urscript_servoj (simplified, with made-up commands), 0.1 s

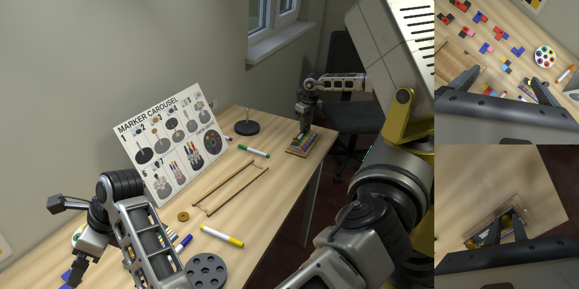R joints 77 74 -88 76 -91 78 24, 433 -509 48, 0 0 -100, -36 -93 0, 24. L joints 52 70 -30 99 -122 94 45, 491 478 222, 43 25 -87, 50 -87 0, 110. Torso joints 365. Base. Camera 46 621 732, 51 -66 -56, -80 -60 -3
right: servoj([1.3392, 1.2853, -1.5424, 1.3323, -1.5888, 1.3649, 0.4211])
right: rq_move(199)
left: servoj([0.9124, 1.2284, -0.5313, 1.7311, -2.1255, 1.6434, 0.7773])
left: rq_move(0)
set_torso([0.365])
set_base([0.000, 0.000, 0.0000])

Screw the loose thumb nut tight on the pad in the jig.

right: servoj([1.3260, 1.2843, -1.5252, 1.3314, -1.5941, 1.3691, 0.8660])
right: rq_move(255)
